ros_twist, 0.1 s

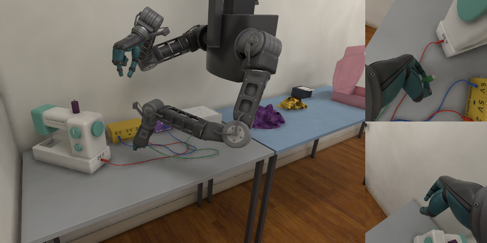R 521 144 1255, 21 13 -97, 84 49 25, 10, tips 15 29 125, 15 65 125, 6 43 74, -10 40 66. L 457 -23 887, -11 -72 -68, -57 -52 64, 3, tips 18 -34 106, 18 -58 108, 7 -45 63, -10 -43 56. Base. Camera 659 990 1443, -35 -85 -40, -93 38 1

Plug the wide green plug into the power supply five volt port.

right_twist: {linear: {x: 0.000, y: 0.000, z: 0.000}, angular: {x: 0.00, y: 0.00, z: 0.00}}
right_gripper: {position: 0.010}
right_thumb: {thumb_x: 0.000, thumb_y: 0.000, thumb_z: 0.000}
right_index: {index_x: 0.000, index_y: 0.000, index_z: 0.000}
right_middle: {middle_x: 0.000, middle_y: 0.000, middle_z: 0.000}
right_ring: {ring_x: 0.000, ring_y: 0.000, ring_z: 0.000}
left_twist: {linear: {x: 0.006, y: -0.196, z: -0.027}, angular: {x: 0.53, y: -0.60, z: -0.74}}
left_gripper: {position: 0.000}
left_thumb: {thumb_x: 0.000, thumb_y: 0.000, thumb_z: 0.000}
left_index: {index_x: 0.000, index_y: 0.000, index_z: 0.000}
left_middle: {middle_x: 0.000, middle_y: 0.000, middle_z: 0.000}
left_ring: {ring_x: 0.000, ring_y: 0.000, ring_z: 0.000}
cmd_vel: {linear: {x: 0.000, y: 0.000}, angular: {z: 0.00}}
